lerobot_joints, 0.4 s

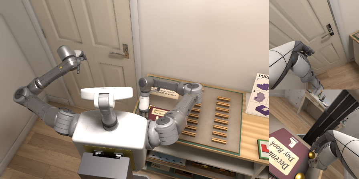R joints 63 36 -83 83 -74 88 57, 449 -90 95, 0 1 -100, -100 3 0, 29, tips 15 28 134, 26 73 136, 7 74 135, -11 43 71. L joints 39 69 -19 131 60 -94 55, 585 337 397, 0 0 -100, -100 0 0, 104, tips 9 10 133, 25 -112 135, 7 -113 135, -11 -113 131. Torso joints 823. Base. Camera -467 -243 1523, 61 14 -78, 15 -99 -6
{"right_j1.pos": 63.2, "right_j2.pos": 35.9, "right_j3.pos": -82.9, "right_j4.pos": 82.9, "right_j5.pos": -74.3, "right_j6.pos": 87.7, "right_j7.pos": 56.9, "right_grip.pos": 28, "right_thumb_x.pos": 14.9, "right_thumb_y.pos": 28.4, "right_thumb_z.pos": 133.9, "right_index_x.pos": 26.0, "right_index_y.pos": 73.5, "right_index_z.pos": 135.9, "right_middle_x.pos": 6.5, "right_middle_y.pos": 73.6, "right_middle_z.pos": 135.5, "right_ring_x.pos": -10.6, "right_ring_y.pos": 43.3, "right_ring_z.pos": 71.4, "left_j1.pos": 39.3, "left_j2.pos": 68.5, "left_j3.pos": -18.6, "left_j4.pos": 130.7, "left_j5.pos": 60.0, "left_j6.pos": -94.0, "left_j7.pos": 54.8, "left_grip.pos": 100, "left_thumb_x.pos": 8.8, "left_thumb_y.pos": 9.9, "left_thumb_z.pos": 133.1, "left_index_x.pos": 24.9, "left_index_y.pos": -112.5, "left_index_z.pos": 134.8, "left_middle_x.pos": 6.5, "left_middle_y.pos": -112.6, "left_middle_z.pos": 135.3, "left_ring_x.pos": -11.4, "left_ring_y.pos": -113.2, "left_ring_z.pos": 131.3, "t1.pos": 822.7, "forward.pos": 0.0, "left.pos": 0.0, "turn_left.pos": 0.0}

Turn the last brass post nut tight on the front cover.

{"right_j1.pos": 73.3, "right_j2.pos": 27.2, "right_j3.pos": -93.4, "right_j4.pos": 86.1, "right_j5.pos": -87.5, "right_j6.pos": 99.6, "right_j7.pos": 23.1, "right_grip.pos": 29, "right_thumb_x.pos": 14.6, "right_thumb_y.pos": 28.3, "right_thumb_z.pos": 133.9, "right_index_x.pos": 26.0, "right_index_y.pos": 73.4, "right_index_z.pos": 135.9, "right_middle_x.pos": 6.5, "right_middle_y.pos": 73.6, "right_middle_z.pos": 135.5, "right_ring_x.pos": -10.6, "right_ring_y.pos": 43.3, "right_ring_z.pos": 71.5, "left_j1.pos": 39.6, "left_j2.pos": 68.6, "left_j3.pos": -18.5, "left_j4.pos": 130.7, "left_j5.pos": 60.2, "left_j6.pos": -94.1, "left_j7.pos": 54.9, "left_grip.pos": 100, "left_thumb_x.pos": 8.8, "left_thumb_y.pos": 9.9, "left_thumb_z.pos": 133.1, "left_index_x.pos": 24.9, "left_index_y.pos": -112.5, "left_index_z.pos": 134.8, "left_middle_x.pos": 6.5, "left_middle_y.pos": -112.5, "left_middle_z.pos": 135.3, "left_ring_x.pos": -11.4, "left_ring_y.pos": -113.2, "left_ring_z.pos": 131.3, "t1.pos": 821.0, "forward.pos": 0.0, "left.pos": 0.1, "turn_left.pos": 0.0}
